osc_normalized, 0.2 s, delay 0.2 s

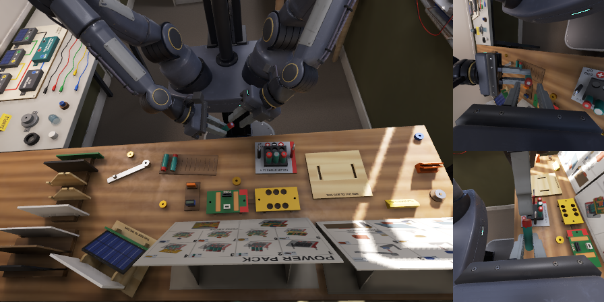R 342 -10 1009, 0 71 -71, 100 0 0, 17. L 343 42 1050, 0 -70 -71, 0 71 -70, 34. Base. Camera 787 77 1659, -49 -10 -87, 0 99 -11

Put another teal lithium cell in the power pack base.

[0.000, 0.000, 0.000, 0.000, 0.000, 0.000, 1.00, -0.006, -0.048, -0.042, -0.001, 0.003, 0.003, 0.39, 0.000, 0.000, 0.000]
